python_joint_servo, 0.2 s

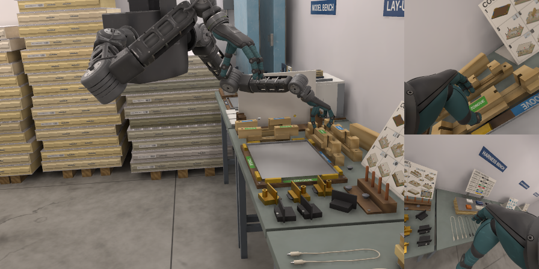R joints 66 47 -39 106 54 -98 39, 581 -258 484, 0 0 -100, 100 0 0, 96, tips 15 -12 123, 21 106 124, 4 106 125, -13 107 122. L joints 0 42 1 95 15 -67 48, 515 525 123, 1 2 -100, -77 -64 -2, 49, tips 15 -15 124, 24 -79 126, 6 -79 125, -10 -40 66. Torso joints 500. Base. Camera 1168 -1196 657, -59 75 -30, 80 60 -6
right.servo_j([1.156, 0.824, -0.689, 1.856, 0.949, -1.709, 0.677])
right.gripper.move(0.096)
right.move_thumb(0.015, -0.012, 0.123)
right.move_index(0.021, 0.106, 0.124)
right.move_middle(0.004, 0.106, 0.125)
right.move_ring(-0.013, 0.107, 0.122)
left.servo_j([0.001, 0.735, 0.009, 1.664, 0.259, -1.178, 0.831])
left.gripper.move(0.049)
left.move_thumb(0.015, -0.015, 0.124)
left.move_index(0.024, -0.079, 0.126)
left.move_middle(0.006, -0.079, 0.125)
left.move_ring(-0.010, -0.040, 0.066)
torso.move(0.500)
base.move(0.000, 0.000, 0.000)

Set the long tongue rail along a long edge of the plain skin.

left.servo_j([0.004, 0.734, 0.010, 1.647, 0.271, -1.167, 0.823])
left.gripper.move(0.050)
left.move_thumb(0.015, -0.014, 0.124)
left.move_index(0.023, -0.079, 0.126)
left.move_middle(0.006, -0.080, 0.125)
left.move_ring(-0.010, -0.040, 0.067)
